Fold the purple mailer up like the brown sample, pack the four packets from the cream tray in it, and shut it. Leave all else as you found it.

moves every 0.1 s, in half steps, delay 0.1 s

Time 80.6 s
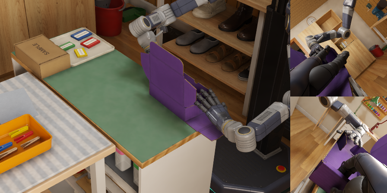C536 R524767645511598486567482428006t516534623i523558624m507553625r490544555l478542551e521743737 L564780601468576556530565430050t569412586i534350588m505343597r477352593l450376582e642756600

hold
hold
hold
R502510501t500505499m500498499
R502502501t500500499m501500500 Li502501499
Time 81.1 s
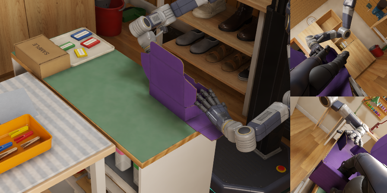C536 R524767645511598486567482428007t516534624i523559624m506553625r490544555l478542551e521743737 L564780601468576556530565430050t569412586i534351588m505343597r477352593l450376582e642757600

R502490501t500498500i500501500m500501500
R502482501t500497500i500503500m500503500
R503484503t500497500i500505500m500504499 Li501501500
R503492503t500492500i500509501m500512500r500499502l500499501 Li501501500
Rt500493500i501508501m500513500r500498506l501497503 Li501501500
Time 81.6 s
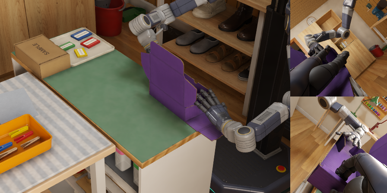C536 R524764645512598487567482428015t516530624i523563624m506557625r490543555l478542551e521742737 L564780600468576556530565430050t569412586i535351588m505343597r477352593l451376582e642757600

Rt500496500i501504501r500499504l500499504 Li501501499
R500498500i501501501r500497504l501499503
R500478500507506506500r500499505l500501504
R501456498517516515500l501499505e475456492
R501452496519522515500i500501500e473450491
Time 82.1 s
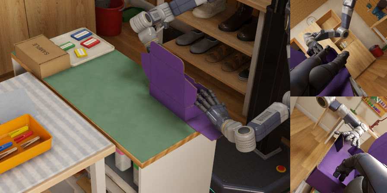C536 R523761645509599491564487425029t516525624i524569626m506569625r490540563l478540556e520741737 L563780600468576557530565430050t569412586i535351588m505343597r477352593l451376582e642757600

R503464495515524512500r500500502e482460491 Li501500499
R509474490509528506500e491478494
R515482483504532501500e497490497
R520488478500532500500e497494495
R523492477500534500500t499501500i500498500m500498500
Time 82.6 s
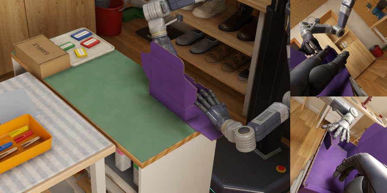C536 R526752641500600500540500408030t516525624i524570626m506569625r490540566l479539559e515731734 L564780600468576557530565430050t569412586i535351588m505343597r477352593l451376582e642757600

R523498475500534500500t500503500
R521508474500534500500t500500501i500498500
R521520476500534500500t500501500i500498500 Li502500499l500501501
R520528478500534500500t500506499i499496499m500497499r500500498l500500498
R515536481498532499500t500501500i500499500m500499500r500500501l500501500 Ll500501502
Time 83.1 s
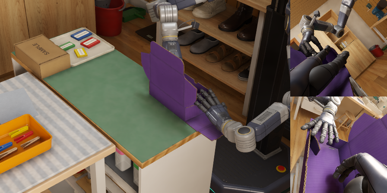C536 R531755634500600501511501401026t515526624i524567626m506567625r490540566l479539559e516732731 L564780600468576556530565430050t569412586i535351588m505343597r477352593l451377582e642757600

R510542486498526499500t500504499i500498499m500498499r500501500 Ll500502503
R505554495500518500500t500498500i500501500m500501500r500500501l500500501e512524503 L498502506l500502502
R502564499499512502500t500503500i500498500m500498500r500500499e514528510 L496502509
R501556502t500507499i500497500m500497500r500500497l500500498e514526510 L495502511
R501538504t501508498i500496499m500496499l501500497 L493502511
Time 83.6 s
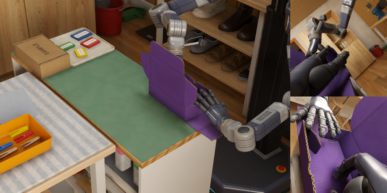C536 R533770631500600500492500400020t515530624i524565625m506565625r490540565l478539559e519738731 L563780601468576556530565430050t569412586i535351588m505343597r477352593l451378584e642757600

R501518504500500500500t500498501i500501501m500500501r500500501l501500501 L496492509
Rt499496501m500502501l500500502 L497480505l500500501
Rt499494502i500503501l500500502 L498472501i501499497l500499499
R499516502i500504501r500500501 L499470498i499500500l500498498
Rt500493502i501505501 L505468474i498501501
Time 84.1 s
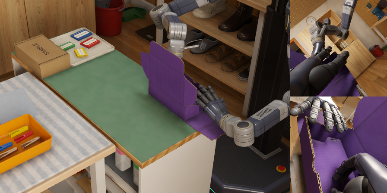C536 R533771631500600499491499400015t515532623i523562625m506564625r490540566l479539559e520740732 L562775602468576556530564429049t569412586i536353591m505343597r477352593l451378584e642757600

Ri501505501m500502501 L510468445i498501501
Rt499492502i501505501 L506472437
Rt499491502i501505501 L498478444
L491484456
Rt499491502 L484486467i501498497
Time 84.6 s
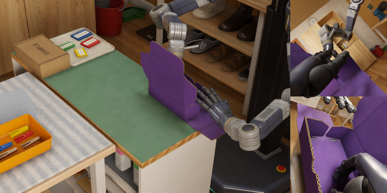C536 R533771631500600499491499400018t515532624i524564625m506564625r490540566l479539560e520740732 L563768588468576556530564430047t569412586i534356596m505343597r477352593l451376582e638748593

Rt499490502m500502501 L482492473
Ri500504501 L481496477
L487496486
Rt499489502 L497498495
L534496496493496504500l498500499e548516498
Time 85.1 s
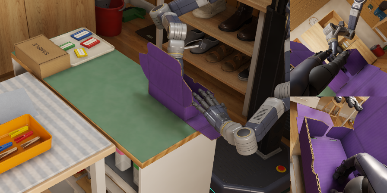C536 R533771631500600499491499400019t515531624i524566626m506564625r490540566l479539560e520740732 L559766582468576556530564429047t569412586i534356596m505343597r477352593l452376582e630740589

Rt499488502i500502500 L572492494483492510500e596536504
Rt498488502 L581486490476490514500
Rm501502500 L567484489473490518500
Rt499488502i501500500 L552482491473490518500
Ri500498500 L541480492473490516500e558512517
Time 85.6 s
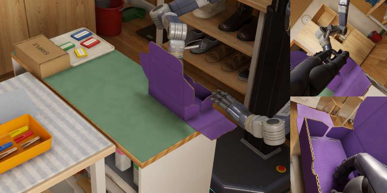C536 R533771631500600499491499400021t515530624i524567626m507565625r490540566l479539560e520740732 L576764578454581537529553420047t569412586i534356596m505343597r477352593l450376582e650748592

Rt499487502 L533480494471492515500e557502513
Ri499498500m499499500 L524480496473492516500e548506515
Ri500498500 L513486499482494512500e528508513
Rt499487502i500499500
Rt499486502 L499498502
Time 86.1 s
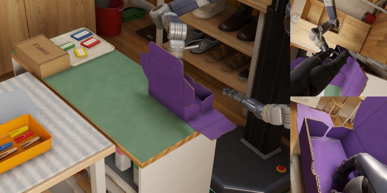C536 R533771631500600499491499400020t515530624i524565626m506565625r490540566l479539560e520740731 L582759576442580515529538412047t569412586i534356596m505343597r477352593l450376582e663751597

hold
Li500497496
Lt499499499i499497496
Rt499486502 Lt496494496i497497497m500501501r501500501l501500500
Rt499485502 Lt494489492i495499499m499502503r502501502l503500501
Lt489486490i494502502m499503504r504502502l506500502
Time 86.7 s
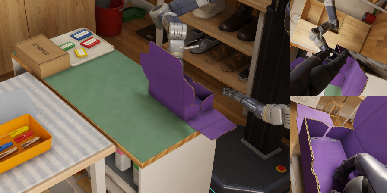C536 R533771631500600499491499400020t515530624i524565626m506565625r490540566l479539560e520740731 L582759576442580515529538412047t568410585i533354594m505343598r477352593l450376582e663751597

Lt492491493i495503503r504502503l508501503
Rt499485501 Lt492495497r503502502l507501503
Lt496497499
Lt498500501i500503504m500505506r501501501
Rt499486502 Lt499507508i502510510m500536523r501519515l501505505
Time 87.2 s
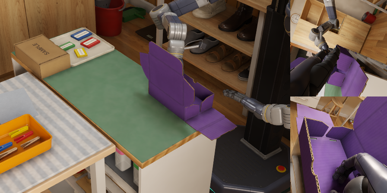C536 R533771631500600499491499400021t515528624i524564625m506565625r490540566l479539560e520740731 L582759576442580515529538412030t556397575i526357597m505346601r482355598l460377585e663751597

Lt494514515i502523519m500590514r505571521l505537519
Rt499491502 Lt485519516i502527519m501606469r507603487l514576504
Lt480516512i501519513m501572440r506582448l516578470
Rt499492502 Lt485511504i501509505r503537442l507547452
R500518508t499493501 Lt491506501i500506503l505511465
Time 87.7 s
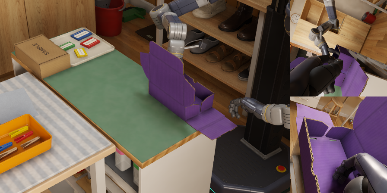C536 R533771631500600500491500400025t515525625i524564626m506565625r490540566l479539560e520740731 L582759576442580515529538412000t541415593i529384618m505459586r489458592l473451592e663751597

Rt499494501 Lm500500494l503499486
Rt499494501 Lt499503502r500499497l501499496
Rt499495501 L520504509490496506500t500502501
Rt499495501 L544510520478490513500
Rt499496501 L550516521471488517500
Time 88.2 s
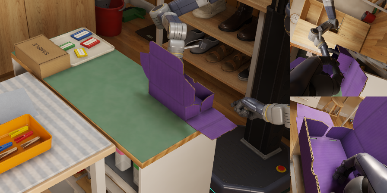C536 R533771631500600500491500400024t515526625i524564626m506565625r490540566l479539560e520740731 L584760576440579512529536411000t532422595i529390621m506460564r490462559l478462555e665752599

L543524517470490519500
Rt500497501 L534530513471490517500
L525536508471490515500e511542575
Rt500497500 L517542506476490514500e502538573
L510548503478492513500
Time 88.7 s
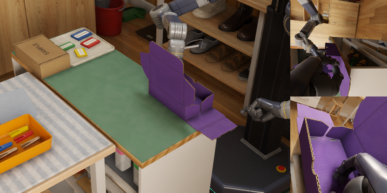C536 R533771631500600500491500400023t515527625i524564626m506565625r490540566l479539560e520740731 L595767579428567484535515408000t532422595i529390621m506460564r490462559l478462555e672766620

Rt500498500 L495556495486496507500
L481560487
Rt500499501 L468550479500500500500
L460530477
Rt500500501 L462508478
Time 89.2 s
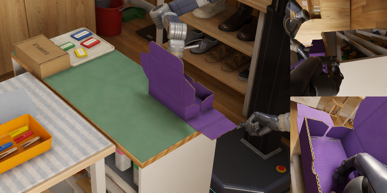C536 R533771631500600500491500400023t515527624i524564625m506565625r490540566l479539560e520740731 L592781576424560474538508408000t532422595i529390621m506460564r490462559l478462555e669771628

L468494481504500499500
L478472488508504500500e502480459
Rt500501500 L489450493512506503500e507476458
L495440497516506502500e505474458
L494438500518508501500
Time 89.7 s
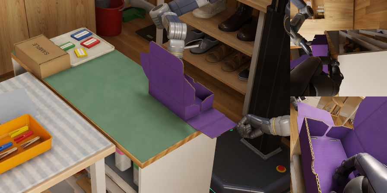C536 R533771631500600500491500400022t515527625i524564626m506565625r490540566l479539560e520740731 L584775572423561481535515408000t532422595i529390621m506460564r490462559l478462555e668765615

L488446505523508498500
Rt500501500 L480456511530508495500
Rt500502500 L475464518533510494500i499500500
L472470522535510493500
L471476523534508490500
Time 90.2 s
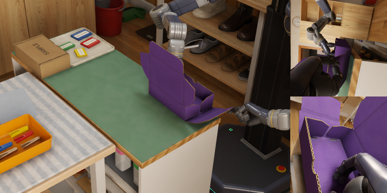C536 R533771631500600500491500400022t515527625i524564626m506565625r490540566l479539560e520740731 L580763575425566502529535411000t532422595i529391622m506460564r490462559l478462555e665759606

L471482525532506488500
Rt500503500 L473486526533506486500e480488480
Ri500501500 L473490526533506486500i499498499e480488482
L473494526531506485500e478492488
Rt500503499 L472496528531504483500e477496492
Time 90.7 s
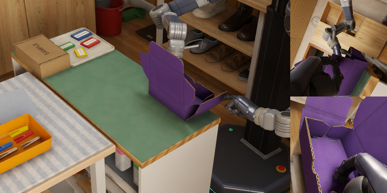C536 R533771631500600500491500400022t515528625i524565626m506565625r490540566l479539560e520740732 L572758583435570532529560426000t532422595i529391622m506460564r490462559l478462555e658755599

Rt500504499 L475498526532502481500i499498499
L475500525530502481500
Ri500499500 L477502525528500480500
L477504525526500478500i500499500
Rt500505499 L485504517518500486500
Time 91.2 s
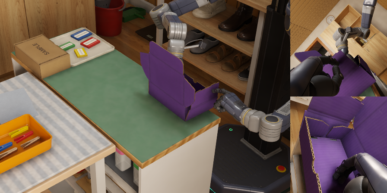C536 R533771632500600500491500400022t515528624i524565625m506565625r490540566l479539560e520740732 L567758590448568551538572443000t532422595i528390621m506460564r490462559l478462555e653755599

L494502507507500496500
hold
hold
Rt500506500
Li500500501
L500500500
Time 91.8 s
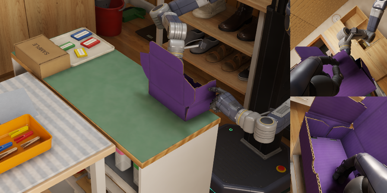C536 R533771632500600500491500400022t515528624i524565625m506565625r490540566l479539560e520740732 L565758593452567557543575449000t532422595i528389621m506460564r490462559l478462555e652756599

Rt500506499 L499502498i501501500
Li501502500
hold
Ri500501500 Li500499500
hold
Lt500501501i500499500
Lt500511512i499500500m500501508
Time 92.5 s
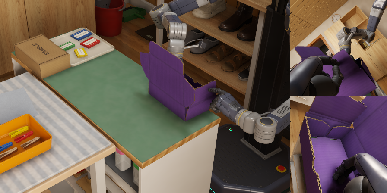C536 R533771632500600500491500400021t515529625i524565625m506565625r490540566l479539560e520740732 L565759592452567557543575449000t532422595i529391622m506460564r490462559l478462555e651755599

Lt496535527i497502501m499494534r500500502
Lt490561530i496503502m500469555r500499504l501500502
Lt487569519i496506503m501436550r500498506l501499503
Rm501500500 Lt486557503i497504502m502440527
Rt501506499 Lt491534496i498501501r500499503
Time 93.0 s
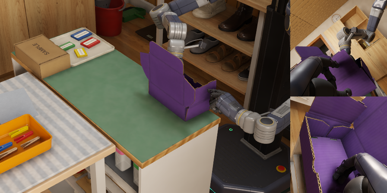C536 R533771632500600500491500400021t515529625i524565625m506565625r490540566l479539560e520740732 L565759592452567557543575449049t524477627i525393624m506433620r490461563l478462557e651755599

Lt495517496m500486499l501500501
Li499498499l501500501
hold
Lt500499500i501500500m500501500l500499501
Rm499500500 L494492507t500496501i501501500m500502500
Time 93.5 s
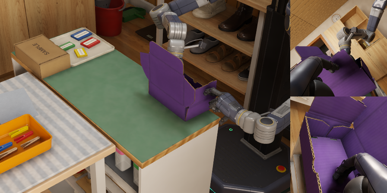C536 R533771632500600500491500400021t515529625i524565625m507565625r490540566l479539560e520740732 L565759592452567557543574449096t515512623i523397625m506395625r490460566l479462559e651755599

L486480515500504500500t500484504i500507502m500509501r500499498l500499499
L483478518t500477504i500511502m500512500r500500497l501500497
L483482516500504500500t500477503i500510501m500511500r500500497l501500497e494492490
L485488517498504499500t500483501i500507500m500508500r500500497
L488492515499502498500t500485499i500505498m500508499r500500497l501500498
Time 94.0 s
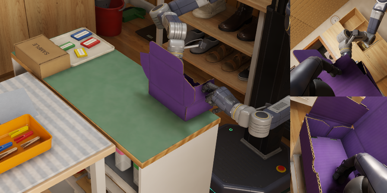C536 R533771632500600500491500400021t515529624i524565625m506565625r490540566l479539560e520740732 L561754596454567558541574447062t515488627i523414629m506409626r490460563l479461556e650754597

L488496515499500498500t500492499i500501498m500505500r500500497l500500498
Rt500506498i500499500 L488498515497500497500t501492498i500503497m500505499r500500497l500500498
L490500514495500497500t500516498i501496498m500498500r500500499
L490500514495500497500t499508498i501503498m500506500r500500505l500500504
Rt500506499 L488500515495500497500t499515498i501494498m500497500
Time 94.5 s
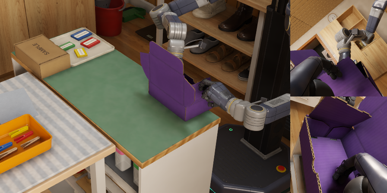C536 R533771632500600500491500400021t515528624i524564625m506564625r490540566l479539560e520740732 L559753600456570556543572445052t516483626i523419626m506415625r490460560l479461554e649754597

Rt500507499 L488502515493500494500t500504499i501496499m500500501
Ri500501500 L488504515493500494500t500505500i501492500m500495501r500500502l500500502
L488502515493500494500t500499500i501497500m500498501r500500502
L490504516491500494500i500499500
Rt500507499 L490504514491500494500i499502500m500500501
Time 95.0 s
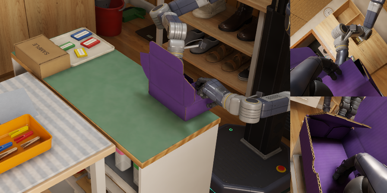C536 R533771632500600500491500400021t515528624i524564625m506565625r490540566l479539560e520740732 L556754603460575552546566441061t515491624i525413625m506417625r490460566l478461559e648753596

L490506514491500494500t500497500i499503501m500501500
Rt500507499i501500501m501500500 L490506514489500493500t500490499i499507500m500505499r500499498l501500499
L491512512487500488500t501482498i499510500m500508498r500500497l501500497e499484487
L491518510481500485500t502475496i499513499m500512498r500500497
Rt500506499 L492522508476500481500t500504501i501501500m500500501r500500499l501500500
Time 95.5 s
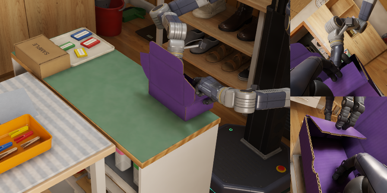C536 R533771631500600500491500400019t515530624i524563625m507565625r490540566l479539560e520740732 L554756606466584543551555434040t515478623i523422625m506423624r490460564l479461557e647751595

Ri500502500 L489522512474500479500i501499501m500498502r500500502l500500502
Rt500503500i500503501m499500500 L488522513473500478500t499512502i501497501m500495502
Rt500501500 L494514509471500478500t499503500i500501500l500500502
Rt500499501i500504501 L497510503473500478500t500492499i500504499m500503499l500500501e486460476
Rt500498501 L499510502478500482500t500490499m500504499r500499499l500500499e485464479
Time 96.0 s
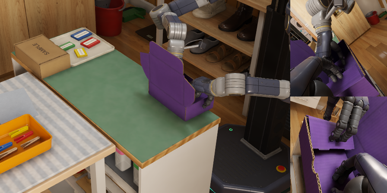C536 R533771631500600499491499400015t515534623i524563625m506565625r490540566l479539560e520740732 L552761607485597520560525424047t515484625i524424626m506422625r490460566l479461559e644744589

Rt500497501 L500512500479500484500r500500498l500500498e486470484
Rt500496501i500504501 L501512498479500484500t501495500i499503500m500505500r500500497
Rt500494501i500504501 L501514498478500482500i499504500r500500498l500500498
Rt501493501i500505501 L501518498476500481500t500497500m500505500
Rt501492502 L500512500481500487500t500496499i500503500
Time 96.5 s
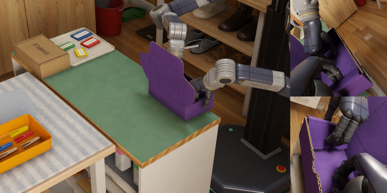C536 R533771631500600499492499400015t515534623i523563625m506565625r490540566l479539560e520741732 L553765606501600499562499421033t516475624i523428625m506427625r490460563l479461557e640735585

Rt501492502i501506501 Lt500496499i500503500m500503500
Rt501491502m501501501 L502502501t500496499i500503500m500503500
Rt501490502 Li500503500
Rt500489502 Lt500497500m500503500
Rt500488502 Li500503499m500503499
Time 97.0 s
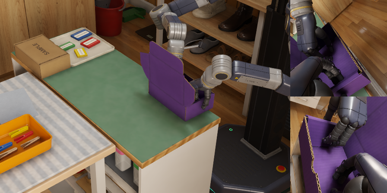C536 R533771631500600499491499400016t516533623i524565625m507564625r490540566l479539560e520741732 L553766606505600493561491422027t515472623i523430625m506430625r490460563l479461556e637732584

Rt500488502 Lt500495499i500504499m500504499
Rt500487502 L500508500495500495500t501493499i500505500m500505499r499499499l500499499
Rt500486503m500502501 L500516500490500491500i500505500r499499498
L499520502486500490500t501492498i500505499m500504499r500499498l500499498
Rt500488502 L500522500485500488500t501490498i499505499m500505499r500500497l501499498
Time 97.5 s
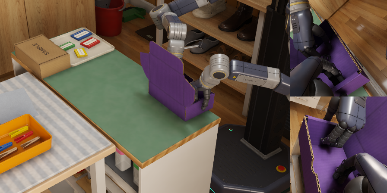C536 R533771631500600499491499400021t515530624i524567626m507564625r490540566l479539560e520740732 L553767606509599488561485422022t516470624i524433625m506433624r490459561l478460555e636731583

Rm499501500 L502520499490500491500t501488497r500499498
Ri500500501m499501500 L503516497495500495500t501485496
Ri499499501 L503516495t501483495i500504499m500506499
Rt501500500i499497499m500498499 Lt502482495i500505499l500501501
Rt502511498i499494498m500494498r500500498l500500498 Li499507498m499508498
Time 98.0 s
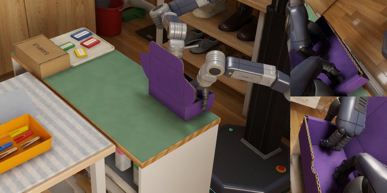C536 R533771631500600499491499400028t514524625i524568627m506566626r490540566l479539560e520740732 L553768606513598483560479423023t515472624i523434624m507433624r490458559l479459554e633729583

Rt502518496i499491497m500492497r500500497 Lt501481494
Rt503522494i499490497m500492497r500500497l501500497
Rr500500497l501501497 Lt502479493i499508498m500509498
Rt500495502i501505502m501507503r500500502l500500502 Lt502477492l500500499
Ri501509503r500500502l500500502 L501502498500500500500
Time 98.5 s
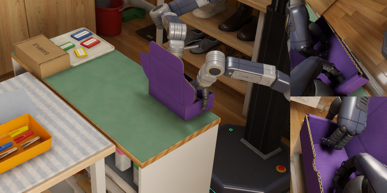C536 R533772632500600500491500400000t517544620i522555622m506556622r490540562l479540556e520741732 L553768606513598483560479423022t515472624i523435624m506433624r490458559l478460554e633729583

Ri502513504m500509503r500501503 Lt502476492i499509498m499510497
Rt499484504i502512504m500508503r500500502l500500501
Rt499484503i502511503m500507502 Lt502475491i499510497m499512496r500500499l501499499
Rt499484503i501510503 L499500502500500500500t503474490i499511497m500512495
Rt498485502i501510502m500504502
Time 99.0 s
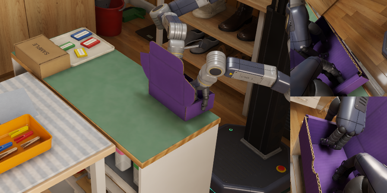C536 R533771631500600499491499400016t516533623i524563625m506565625r490540566l478539559e520741732 L553768606513598484560479423020t515470624i523436624m506435624r490458559l478459553e633729583

Lt503471488i499512496m500512495r500500499
Rt498489502i501509501 Lt503470488i499512496m499511496
Rm501502501 Lt503470488m499510496
Lt504470487i498511496m499510496r500500499l500500499
Rt500494501i501501500m501501500 Lt504469486
